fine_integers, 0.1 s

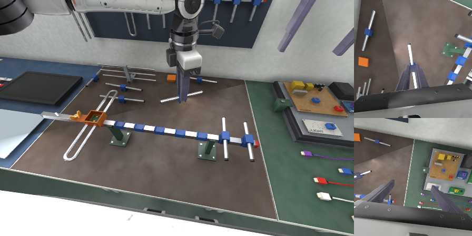R 550 -285 273, 0 0 -100, 0 -100 0, 128. L 505 42 110, 0 0 -100, -89 -45 0, 19. Base. Head 8 52. Camera 145 10 434, 61 9 -78, 14 -99 0
54972,-28479,27281,-31406,4,1,12800,50498,4178,11027,26720,-16483,52,1872,0,0,0,1385,9024

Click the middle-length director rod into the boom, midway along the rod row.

54945,-28442,27293,-31411,4,-6,12800,48502,4001,12027,27933,-14337,54,0,6,-6,-3,1387,9022
